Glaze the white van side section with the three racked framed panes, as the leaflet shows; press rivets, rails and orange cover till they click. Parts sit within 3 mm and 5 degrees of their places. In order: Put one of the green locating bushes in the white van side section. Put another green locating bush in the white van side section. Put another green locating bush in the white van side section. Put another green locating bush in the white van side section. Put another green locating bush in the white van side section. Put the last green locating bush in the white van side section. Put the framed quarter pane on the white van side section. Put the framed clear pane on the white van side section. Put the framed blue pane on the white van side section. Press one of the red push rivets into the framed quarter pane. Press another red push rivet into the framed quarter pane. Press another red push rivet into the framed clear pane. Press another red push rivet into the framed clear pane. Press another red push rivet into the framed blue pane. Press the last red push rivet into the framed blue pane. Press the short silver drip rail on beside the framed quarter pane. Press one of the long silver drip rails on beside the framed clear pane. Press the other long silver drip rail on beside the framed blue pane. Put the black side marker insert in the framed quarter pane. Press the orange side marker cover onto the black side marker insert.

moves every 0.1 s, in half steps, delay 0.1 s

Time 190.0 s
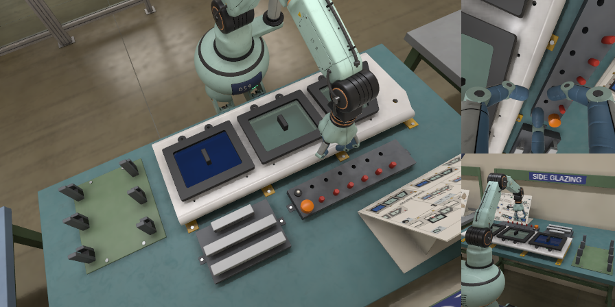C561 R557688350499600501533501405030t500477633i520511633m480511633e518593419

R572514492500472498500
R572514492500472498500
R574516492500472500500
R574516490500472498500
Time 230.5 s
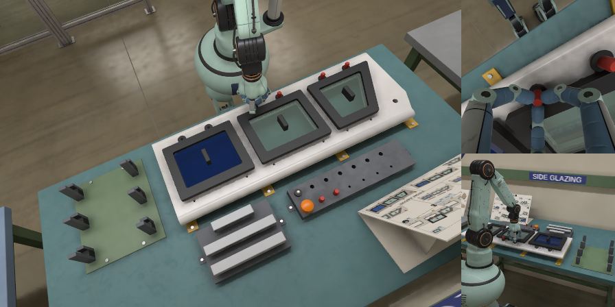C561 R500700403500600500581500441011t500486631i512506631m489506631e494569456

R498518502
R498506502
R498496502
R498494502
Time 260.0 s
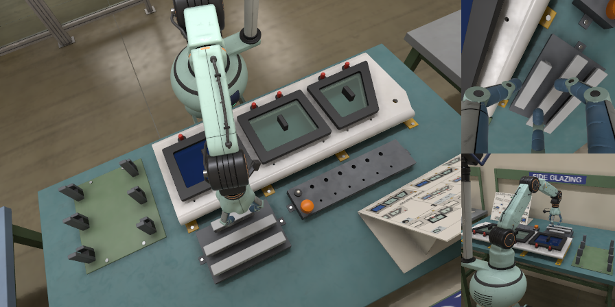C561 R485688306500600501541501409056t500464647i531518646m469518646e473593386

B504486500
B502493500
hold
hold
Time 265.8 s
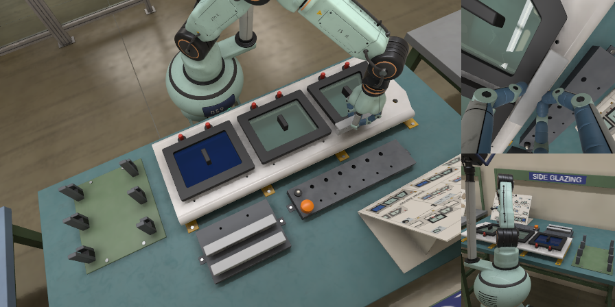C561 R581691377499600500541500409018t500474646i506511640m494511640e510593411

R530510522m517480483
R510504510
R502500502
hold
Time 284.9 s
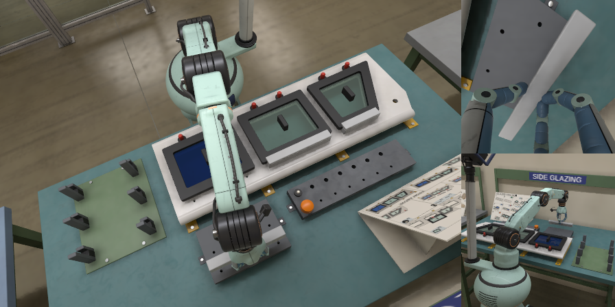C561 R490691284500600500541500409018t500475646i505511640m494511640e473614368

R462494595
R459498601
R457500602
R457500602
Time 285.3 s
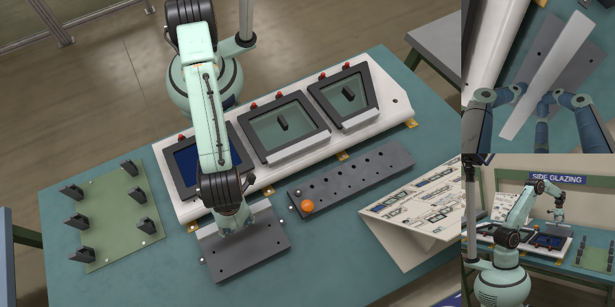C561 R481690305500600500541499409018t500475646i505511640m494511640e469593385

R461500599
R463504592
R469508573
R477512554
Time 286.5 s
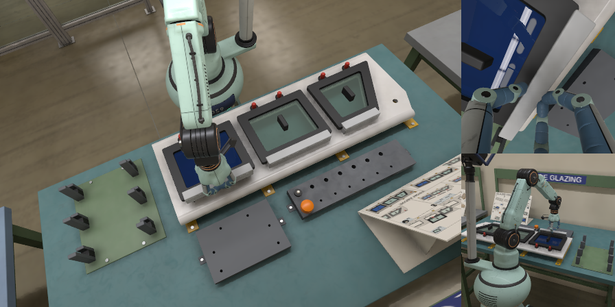C561 R471693329500600502541502409018t500475646i505511640m494511640e466581399

R498510500502500500500
R498510500
R500508500
R500506500
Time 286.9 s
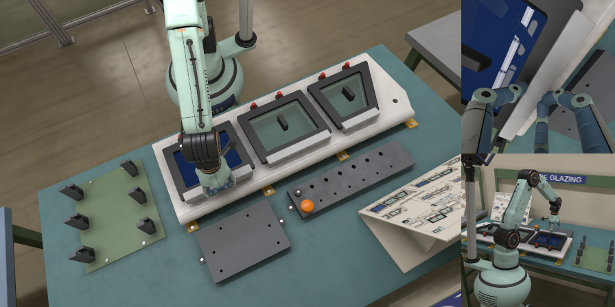C561 R471695329500600503541503409018t500475646i505511640m494511640e466582397

R500504500
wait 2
Rt500528486i481485484m518485485
Rt500513495i492491494m508492494
Rt500499500i501500500m499500500
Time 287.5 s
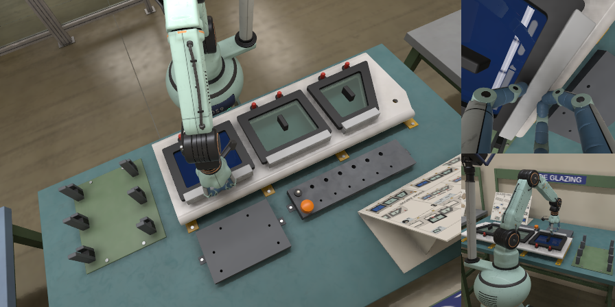C561 R471696329500600503541503409018t500475646i505512641m494512640e466582397

Rt500497500i502501500m498501500
Rt500496499i503502500m496502500
Rt500494500i513505503m487504503
Rt500494501i518504505m483504505
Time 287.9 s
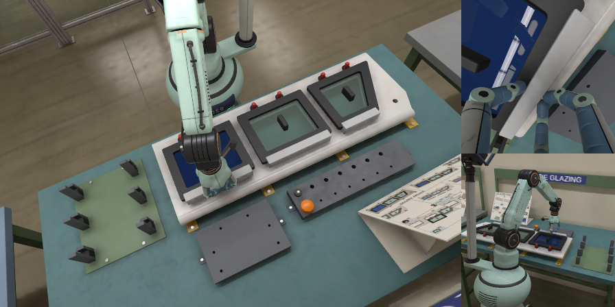C561 R471696329500600503541503409025t500470646i508513641m491513640e466582397

Rt500498501m485503505
Rt500501501i510501503m491501503
Rt500502500
Rm497500501
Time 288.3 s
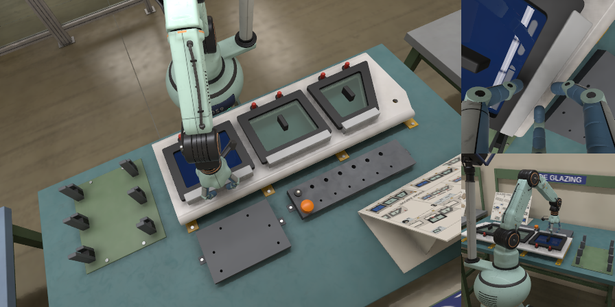C561 R471696329500600503541503409046t500467647i525516646m475516646e466582397

hold
Ri501500500
R500490500498500500500
R500476500
R496476511496500499500
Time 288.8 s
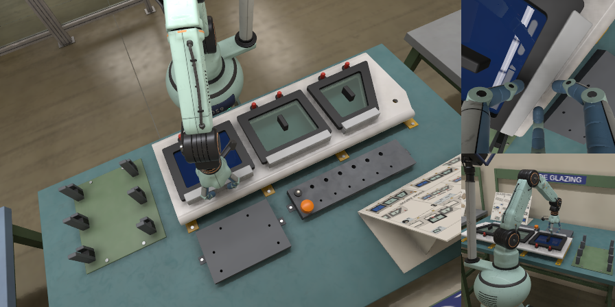C561 R471694329500600502541502409048t500468647i527516646m473516647e466581399

R491484523
R491500523
R494514512
R498522502
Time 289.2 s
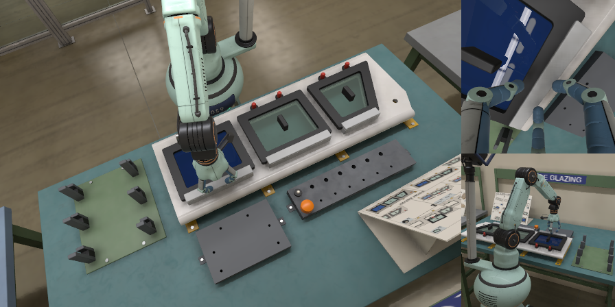C561 R470692332500600500541500409048t500468647i527516646m473516647e465579402

R500520500
R500524502
R498528502
R498528502i500501502
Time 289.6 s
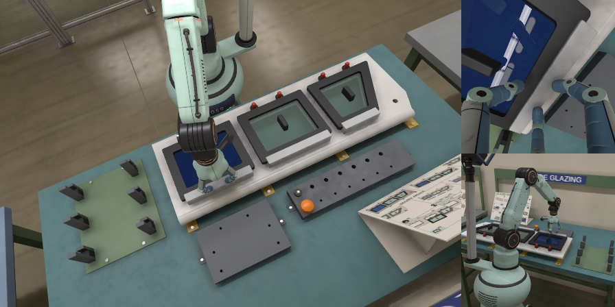C561 R470694332500600499541499409047t500468647i528515645m473515645e465579402

Rm499502502
Rm499502503
Ri500502503m499503503
hold
R500516502i500502503m498503503
R500500500i500502504m498504504
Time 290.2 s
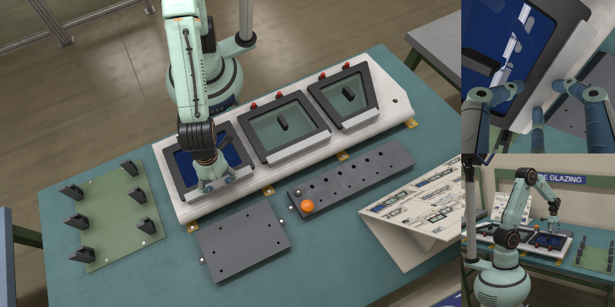C561 R470694332501600498541498409047t500468647i528515645m473515645e465579402

R500486498i500502503
R500474498
R500476500i500500499m500499499
Ri500499498m501498498
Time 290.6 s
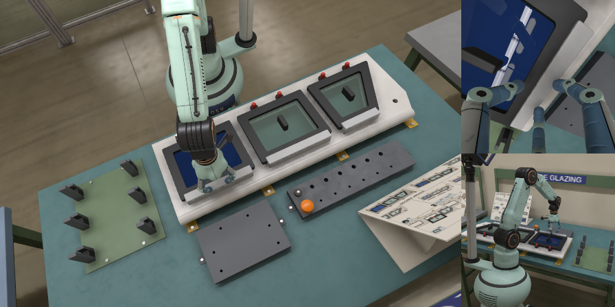C561 R469690332500600500541500409050t500468647i528517649m471519649e465578404

R502498498m501498498
hold
R500500500
Rt500496501i503502501m497502501
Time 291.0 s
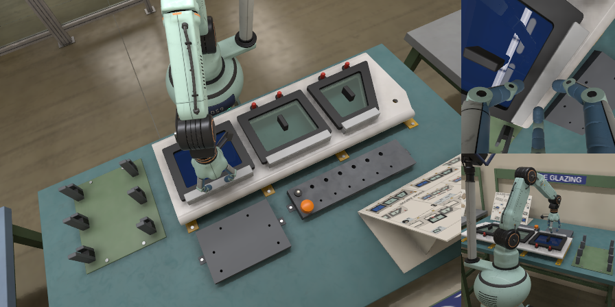C561 R470689332500600500541500409048t500468647i528516647m472516647e465578404

Rt500482505i515509504m485509504
Rt500469504i531517503m469517503
Rt500458499i537521499m463521499
Rt500469496i529516496m471517496
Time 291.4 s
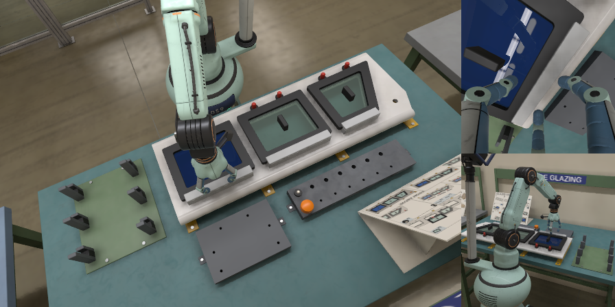C561 R470689332500600501541500409096t500444651i549528651m452528651e465578404

Rt500481496i516509496
hold
Rt500497499m498501499
Rt500501499i499500499m501499499
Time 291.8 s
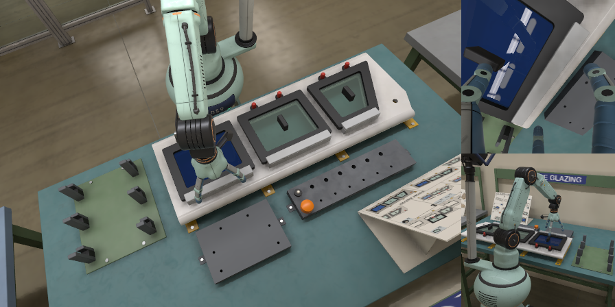C561 R470689332500600501541500409142t500418647i570540647m430541647e465578404

R504502499t500513500i490494500m510494500
R510502500t500513500
R516502498t500511500i491495500m509494500
R522502497t500506499i491495499m509495499
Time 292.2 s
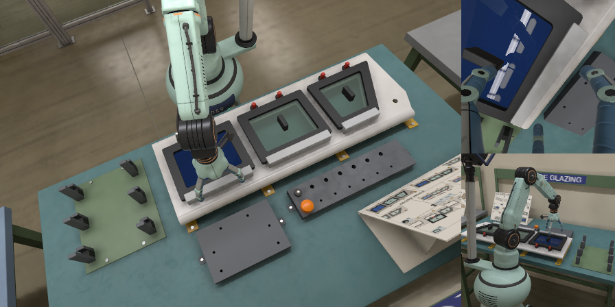C561 R471690332500600501541500409125t500430647i561535647m439536647e466578403

R526504496t500505499i491495499m509495499
R528504498t500505500i491495500m509495500
R532504497t500506500i490494500m510494500
R538504496t500507500i489494500m511494500
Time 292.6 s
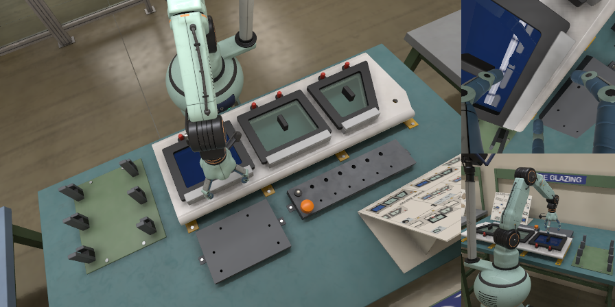C561 R477690331500600501541501409104t500437647i551529647m449529647e467579402

R540506495t500508500i490494500m510494500
R540506495t500508500i490494496m510494496
R540506495t500508500i490494492m510494492
R540506497t500508500i489494488m511494488
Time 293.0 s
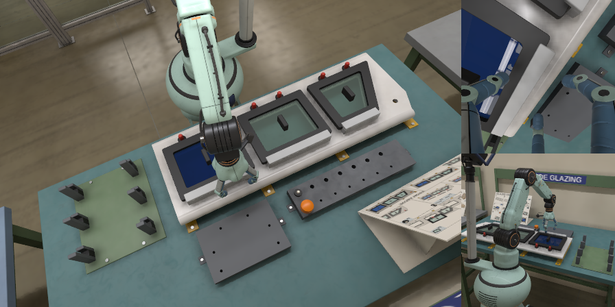C561 R485691330500600501541501409077t500447647i538522645m462522645e470581400

R540506497t500511497i489494490m511494490
R540504495t500512493i490495494m509494494
R538504496t500512490i497498497m503498497
R540506497t500512489i497498499m503498499
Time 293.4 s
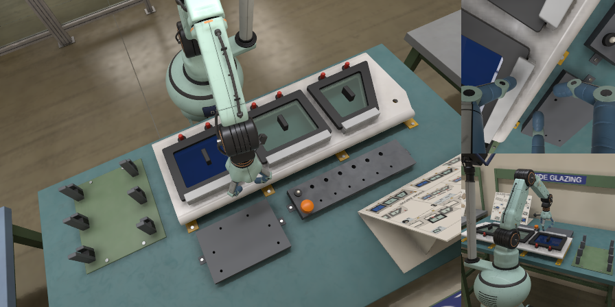C561 R494692329500600501541501409049t500461642i525515634m475514633e474582399

R540506495t500510492
R542504495t500508497m501500500
R540506495t500502502i490494495m510495495
R538506496t500495503i499500500m501500500
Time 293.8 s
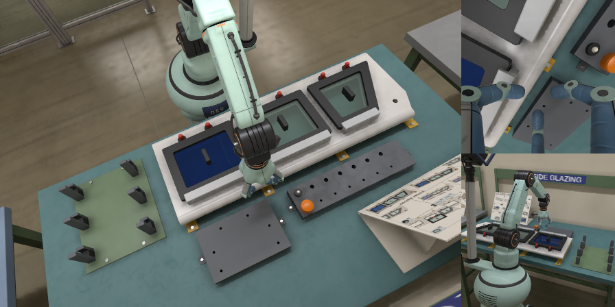C561 R503694328500600500541501409038t500473633i523513633m477513633e477585397

R538506498t500498499
R540504497t500503497i504502502m496502502
R540506495t500505498
R542504495
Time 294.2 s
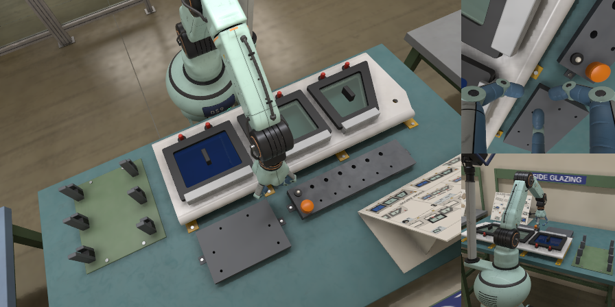C561 R511695328500600501541501409036t500472633i522513632m478513632e481587395

R540506495t500501500
R540506497
R538506496
R538506496
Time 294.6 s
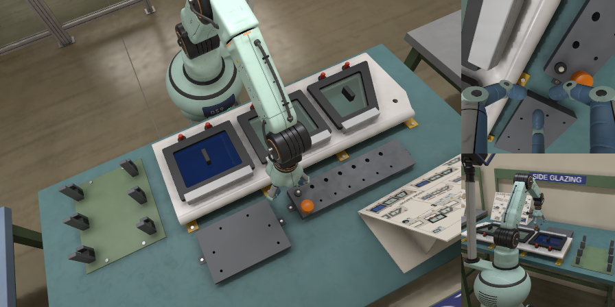C561 R520696327500600501541501409036t500474633i522513632m478513632e485590393

R536508496
R534512496
R526518498
R520522498
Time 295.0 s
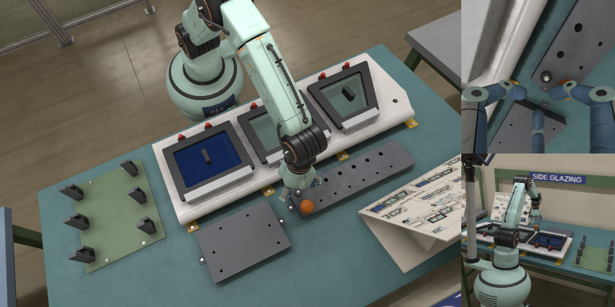C561 R527698326500600501541501409036t500474633i522513632m478513632e489594391

R514522499
R508522498
R504522499
R502520500
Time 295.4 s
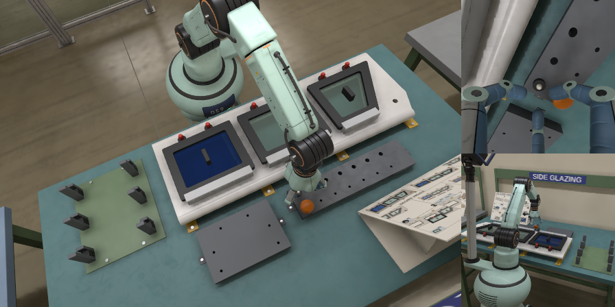C561 R530703325500600500541500409036t500474633i522513632m478513632e491597389

R500518500
R500518500
R500518500
R500520502
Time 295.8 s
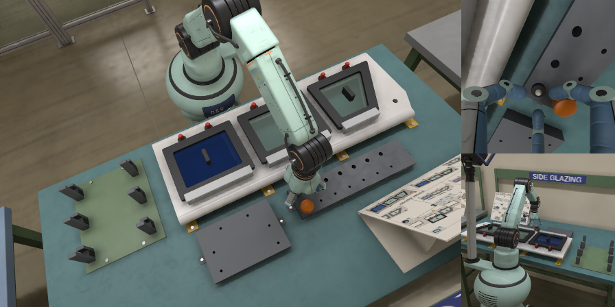C561 R530707325500600500541500409036t500474633i522513632m478513632e491598387

R500518500
R500518500
R500514500
R500512500
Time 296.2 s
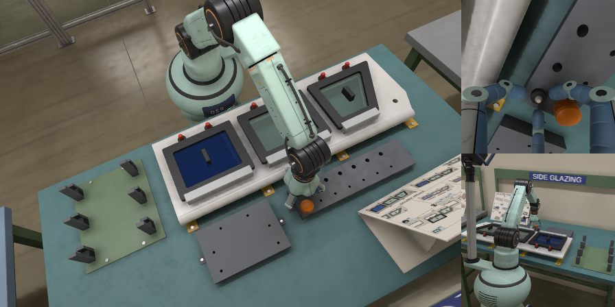C561 R530711326500600500541500409036t500474633i522513632m478513632e492600386

R500508500
hold
hold
Rt500505500i496498500m504498500
hold
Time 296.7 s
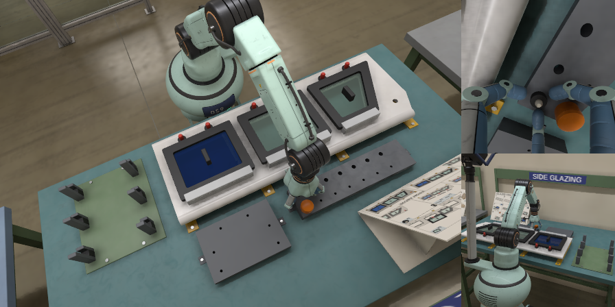C561 R530712326500600500541500409035t500474633i522513632m478513632e492600386

R500502498i496498500m504498500
Rt500503500i496498500m504498500
Rt500503500i496498500m504498500
Ri496498500m504498500
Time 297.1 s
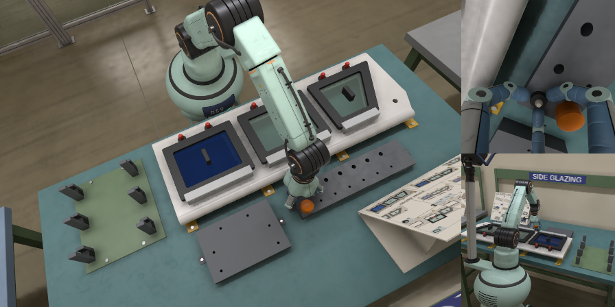C561 R530712325500600500541500409024t500480632i517510632m483510632e492600386

Rt500500501i500500501m504498500
Rt500499500i499499500m501499500
Rt500502498i496497497m504498497
R500500500t500505497i492495495m506496495
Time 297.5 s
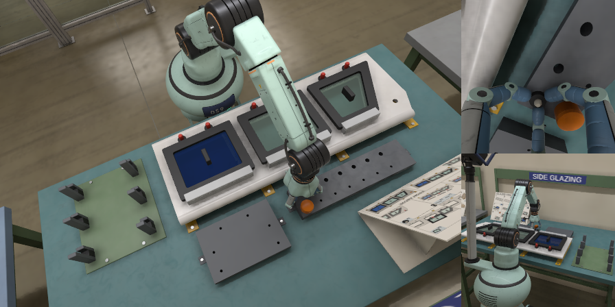C561 R530712325500600500541500409021t500480632i516509632m485509632e492600386

R500488500t500506496i491495494m507495494
R500470500t500506497i492496495m507496496
R500454500
R500440502
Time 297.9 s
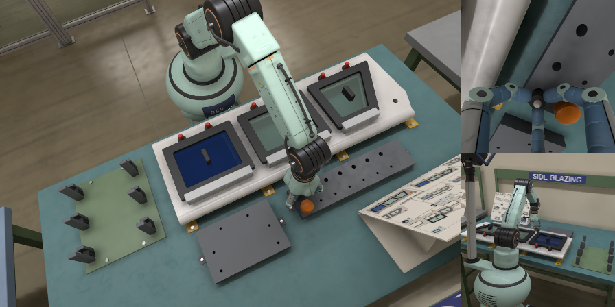C561 R530707325500600500541500409019t500482632i515508631m485508631e491598388

R501420504
R501408514
R500428547
R500458582
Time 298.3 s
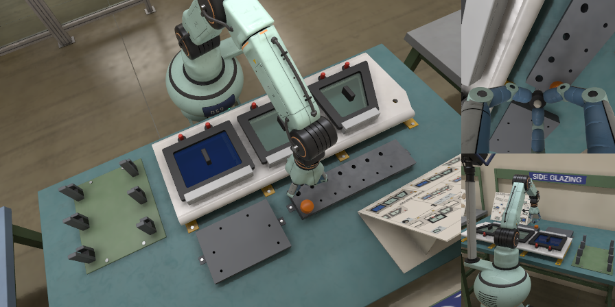C561 R530690330500600500541500409019t500482632i515509631m485508631e488589396

R505480603
R513492606
R533498599
R553500591
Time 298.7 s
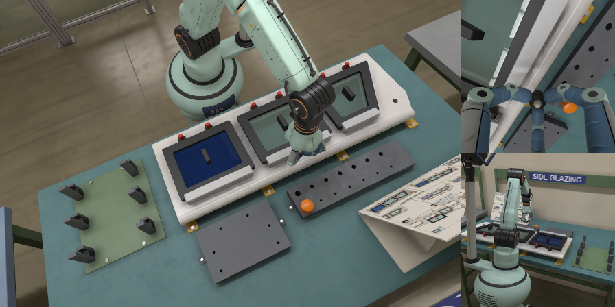C561 R534687352500600500541500409019t500482632i515509631m485508631e485580408

R572500576
R586500565
R594500555
R595500550
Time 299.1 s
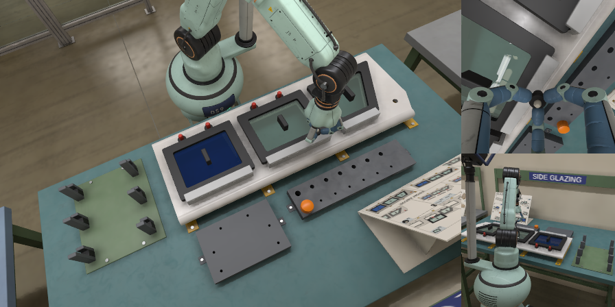C561 R551687366499600500541500409019t500482632i515509631m485508631e491581412

R598500552
R595502550
R593502551
R596500552
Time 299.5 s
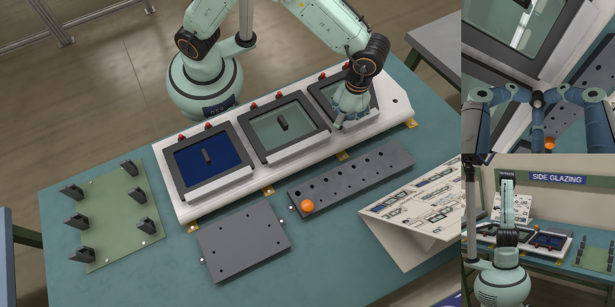C561 R572687378499600500541500409019t500482632i515509631m485508631e503587413

R598500552
R597500550
R595502548i493495496
R593502551
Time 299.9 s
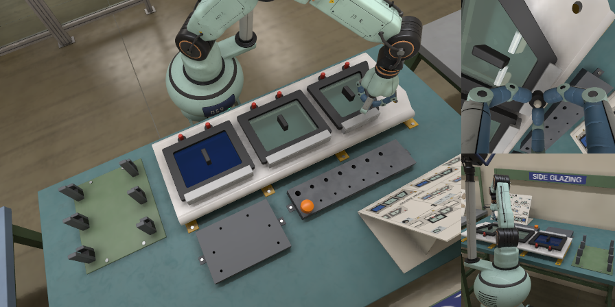C561 R593687388499600500541500409019t500482632i515508631m485508631e516596416

R591506549
R583514543
R571524535
R560532530
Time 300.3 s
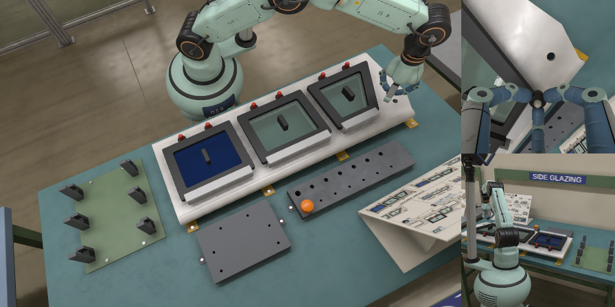C561 R611690398499600500541500409019t500482632i515508632m486508631e529609420

R548534522
R534530515
R518518508
hold
